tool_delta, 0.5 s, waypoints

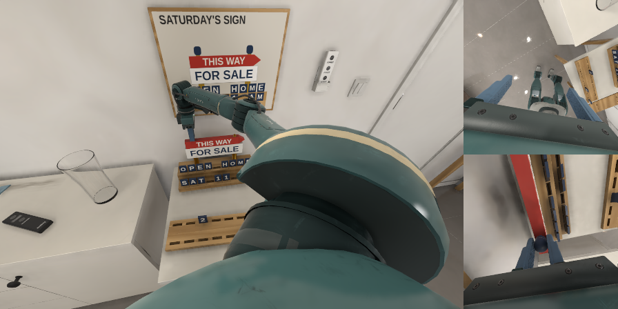R -182 410 615, 1 100 1, 17 0 -99, 24. L -387 108 -36, 0 100 0, 53 0 85, 110. Base. Head -58 40. Camera 649, 0 64 77, 100 0 0

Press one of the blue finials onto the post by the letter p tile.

R500500498500500500513 L500500500 B500500500 E501500
